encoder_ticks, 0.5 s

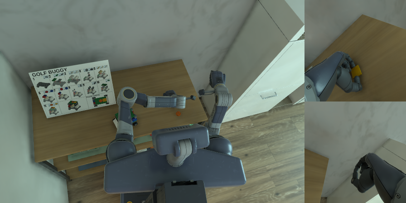R joints 27 48 -11 121 13 -100 3, 521 -298 241, 49 -10 -87, 86 -9 50, 0, tips 17 40 106, 19 51 107, 7 44 67, -10 42 60, -22 40 55. L joints -8 87 -104 75 53 -82 102, 508 -100 -3, 0 0 -100, -98 -19 0, 18, tips 17 -21 106, 18 -65 108, 6 -43 74, -10 -41 66, -21 -39 60. Torso joints 427. Base. Camera -162 173 1268, 46 -11 -88, -6 -99 9
2351,2589,1927,3429,2201,911,2078,0,17,40,106,19,51,107,7,44,67,-10,42,60,-22,40,55,1952,3041,868,2902,2656,1118,3209,18,17,-21,106,18,-65,108,6,-43,74,-10,-41,66,-21,-39,60,427,0,0,2048

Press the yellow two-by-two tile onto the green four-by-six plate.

2352,2580,1926,3431,2200,918,2077,0,18,41,105,20,49,106,7,44,67,-10,42,60,-21,40,54,1959,3054,877,2915,2665,1106,3204,1,17,-26,106,18,-61,106,6,-43,69,-10,-41,61,-21,-40,55,431,0,0,2048
